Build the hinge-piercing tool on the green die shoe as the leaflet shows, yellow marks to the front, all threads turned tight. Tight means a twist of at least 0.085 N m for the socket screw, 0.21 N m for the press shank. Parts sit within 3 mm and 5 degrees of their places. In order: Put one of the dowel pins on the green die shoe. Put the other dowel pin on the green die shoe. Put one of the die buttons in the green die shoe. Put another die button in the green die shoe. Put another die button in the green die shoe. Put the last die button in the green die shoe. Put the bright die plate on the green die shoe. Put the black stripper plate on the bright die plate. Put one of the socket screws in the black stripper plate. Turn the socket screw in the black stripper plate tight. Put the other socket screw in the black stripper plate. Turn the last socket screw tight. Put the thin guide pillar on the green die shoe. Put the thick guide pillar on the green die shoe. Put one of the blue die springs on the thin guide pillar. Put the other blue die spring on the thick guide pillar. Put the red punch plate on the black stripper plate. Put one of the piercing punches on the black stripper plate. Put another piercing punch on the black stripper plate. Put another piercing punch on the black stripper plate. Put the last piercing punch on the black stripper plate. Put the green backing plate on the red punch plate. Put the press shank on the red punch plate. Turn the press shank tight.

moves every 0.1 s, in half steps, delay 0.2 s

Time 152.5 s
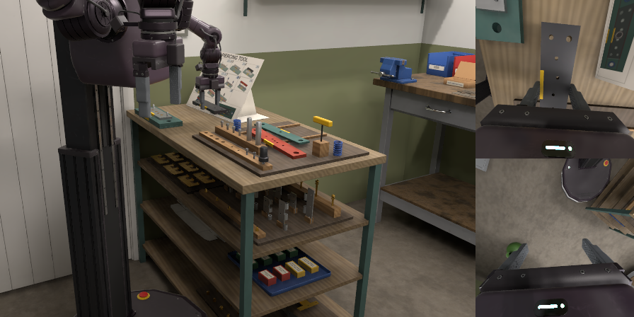C519 R461557477500600500535500594110e387473479 L466618742498600502587500550056e417503706

L399494542500500500500e519452494
L399494544e522466499
L398492546e510486500
L398492546502500500500e494506499
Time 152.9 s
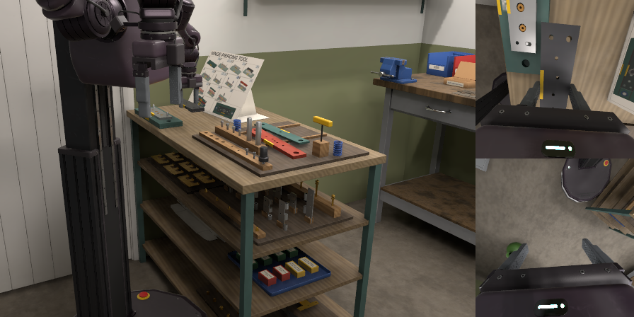C519 R461557477500600500535500594110e387473479 L444619751499600501586500550056e420493704

L400494546
L402494545500500500500
L404494545
L411496541
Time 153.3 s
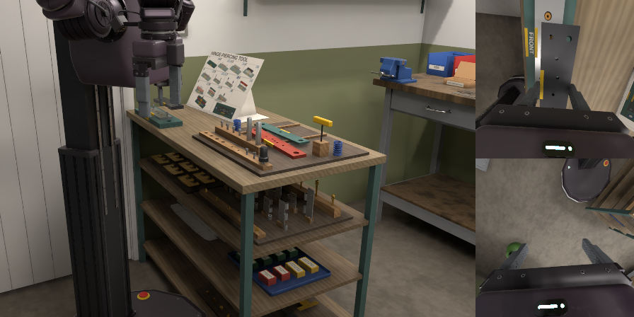C519 R461557477500600500535500594110e387473479 L422619761500600500587500550056e418497704

L426498534e485546506
L443500528e485556506
L461504517e490546502
Re498504500 L479506507e494534501
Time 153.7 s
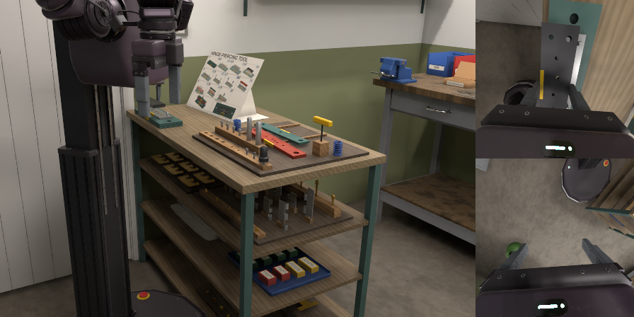C519 R460557477500600500535500594110e387473479 L404620770500600500587500550056e415507706

L492500500e498512500
hold
hold
hold
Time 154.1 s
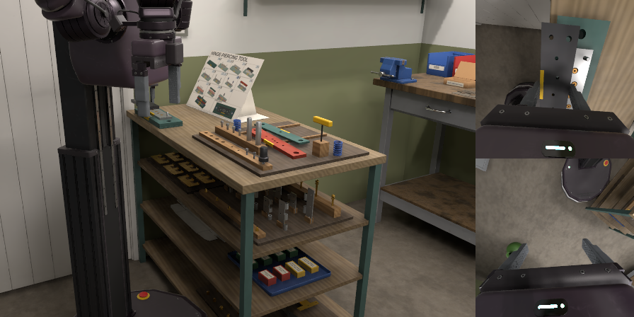C519 R460557477500600500535500594110e387473479 L399623772500600500587500550056e414512706

hold
hold
L514492499
L530492497
L544494496
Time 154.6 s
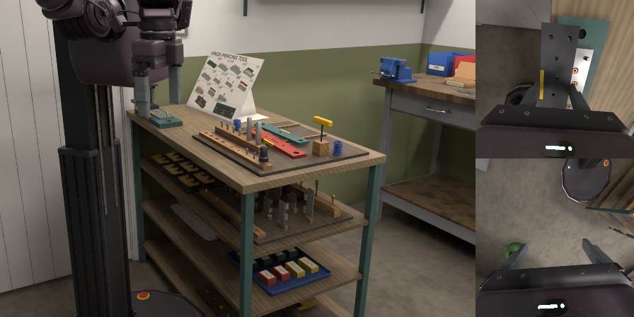C519 R460557477500600500535500594110e387473479 L399623772499600500587500550056e415511706

L548494495502500500500
L544496494502502502500
L532496497
L520500497502500500500
